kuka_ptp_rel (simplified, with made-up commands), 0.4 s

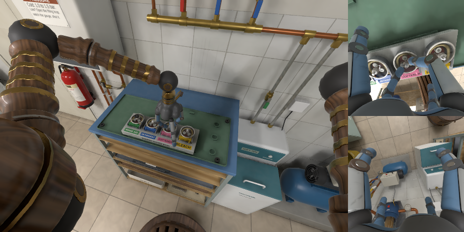R joints 1 96 83 95 -96 -96 -130, 516 -705 259, 0 0 -100, 84 54 0, 195, tips 0 -110 179, 109 0 179, 0 109 179, -109 0 179. L joints 49 104 -110 122 -89 65 11, 566 202 82, 0 0 -100, 51 -86 0, 23, tips 0 22 177, 125 0 173, 0 -21 177, -121 0 174. Torso joints 346. Base. Camera 112 24 709, 63 21 -75, 32 -95 0

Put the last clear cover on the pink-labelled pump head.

L: PTP_REL {A1 0.06, A2 0.48, A3 0.63, A4 0.23, A5 0.69, A6 0.29, A7 0.01}
L: GRIP(33.0)
L: SET_thumb({thumb_x 0.0, thumb_y 0.9, thumb_z 0.8})
L: SET_index({index_x 8.1, index_y 0.0, index_z -6.3})
L: SET_middle({middle_x 0.0, middle_y -0.6, middle_z 1.1})
L: SET_ring({ring_x -14.5, ring_y 0.0, ring_z -11.3})
